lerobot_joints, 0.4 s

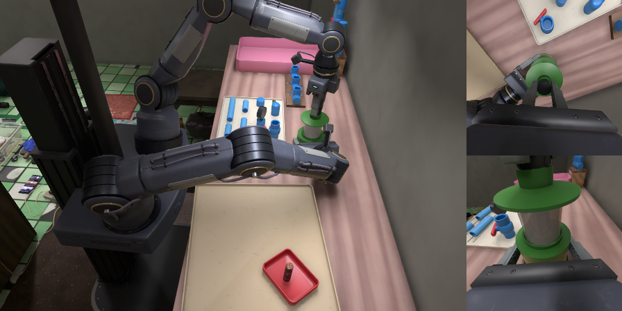R joints -12 75 7 57 51 59 64, 566 183 865, -16 92 -37, 98 17 0, 89. L joints -20 39 -18 66 -9 78 -20, 567 180 996, 0 0 -100, 47 88 0, 27. Torso joints 462. Base. Camera 398 -681 1587, -7 73 -68, 99 11 0
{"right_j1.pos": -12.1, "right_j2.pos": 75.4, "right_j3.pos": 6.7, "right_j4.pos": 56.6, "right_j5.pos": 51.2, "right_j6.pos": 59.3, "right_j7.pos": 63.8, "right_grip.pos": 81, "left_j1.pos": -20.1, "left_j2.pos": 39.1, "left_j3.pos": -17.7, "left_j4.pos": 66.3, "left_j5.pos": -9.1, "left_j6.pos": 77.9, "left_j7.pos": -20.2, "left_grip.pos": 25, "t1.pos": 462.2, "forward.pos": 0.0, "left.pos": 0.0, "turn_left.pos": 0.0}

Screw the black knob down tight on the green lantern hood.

{"right_j1.pos": -12.1, "right_j2.pos": 75.6, "right_j3.pos": 6.6, "right_j4.pos": 56.6, "right_j5.pos": 51.1, "right_j6.pos": 59.3, "right_j7.pos": 63.7, "right_grip.pos": 72, "left_j1.pos": -13.7, "left_j2.pos": 38.4, "left_j3.pos": -6.6, "left_j4.pos": 66.1, "left_j5.pos": -15.9, "left_j6.pos": 79.0, "left_j7.pos": -69.5, "left_grip.pos": 18, "t1.pos": 461.5, "forward.pos": 0.0, "left.pos": 0.0, "turn_left.pos": 0.0}
